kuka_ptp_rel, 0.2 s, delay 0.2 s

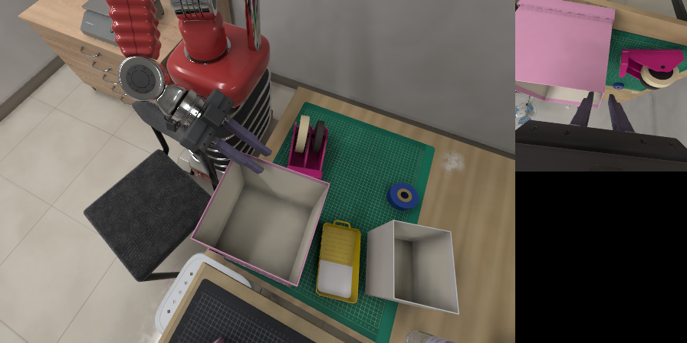R joints -26 16 120 77 51 -124, 418 426 977, -5 82 -57, -100 -6 0, 36. Camera 631 545 1453, -35 -22 -91, -45 89 -4

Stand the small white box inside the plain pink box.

PTP_REL {A1 -4.68, A2 -1.13, A3 -2.98, A4 -4.06, A5 -5.29, A6 14.54}
